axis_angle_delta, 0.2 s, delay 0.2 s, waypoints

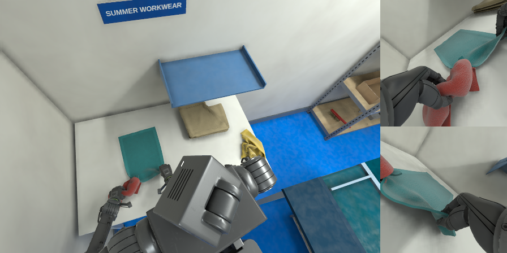R 387 19 26, 34 5 -94, 94 -8 34, 0, tips 13 34 105, 18 42 106, 2 40 106, -10 38 102, -23 40 92. L 359 262 54, -1 -14 -99, -98 17 -1, 16, tips 13 -24 105, 20 -53 106, 6 -53 105, -8 -34 54, -18 -33 49. Base. Camera 54 81 1214, 38 -27 -88, -48 -87 6

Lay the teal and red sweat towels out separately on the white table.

right position: -0.3 0.0 -0.3; rotation: 0.00 -0.50 -0.87 0.3; thumb: 0.4 3.3 -1.8; index: -0.3 -1.9 -0.9; middle: 0.3 -1.1 -0.6; ring: 0.0 0.0 0.0; little: 0.0 0.1 0.0
left position: -0.2 -0.1 -0.4; rotation: -0.02 0.96 -0.27 0.5; gripper: 0.2; thumb: 0.0 -0.4 -0.1; index: 0.0 0.1 -0.1; middle: 0.0 0.0 0.0; ring: 0.0 0.0 0.0; little: 0.0 0.0 -0.1
base: 0.0 0.1 0.0
